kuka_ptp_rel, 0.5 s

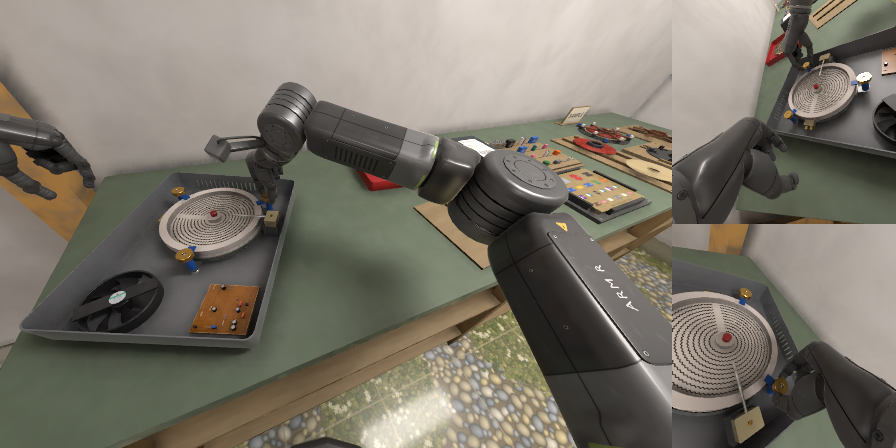R joints 114 13 -85 75 74 -68 37, 659 40 70, 0 0 -100, 88 48 0, 9, tips 14 30 124, 16 62 126, 6 44 65, -10 41 57, -21 41 52. L joints 124 53 -90 59 120 -82 -49, 639 364 132, 0 0 -100, -54 84 0, 21, tips 15 -21 125, 15 -72 126, 6 -43 74, -10 -40 66, -22 -39 60. Torso joints 104. Base. Head -12 28. Camera 237 -16 387, 69 -18 -70, -19 -98 6

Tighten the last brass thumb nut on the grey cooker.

R: PTP_REL {A1 4.41, A2 -10.36, A3 -5.88, A4 -5.96, A5 -7.27, A6 -19.44, A7 41.04}
R: GRIP(0.0)
R: SET_thumb({thumb_x 1.3, thumb_y -0.1, thumb_z -0.2})
R: SET_middle({middle_x 0.1, middle_y 1.1, middle_z -2.3})
R: SET_ring({ring_x -0.4, ring_y 1.5, ring_z -1.0})
R: SET_little({little_x -0.7, little_y 1.2, little_z -1.3})
L: PTP_REL {A1 0.28, A2 0.02, A3 0.06, A4 0.05, A5 -0.03, A6 -0.16, A7 0.12}
L: GRIP(21.3)
SET_torso({t1 -1.2})
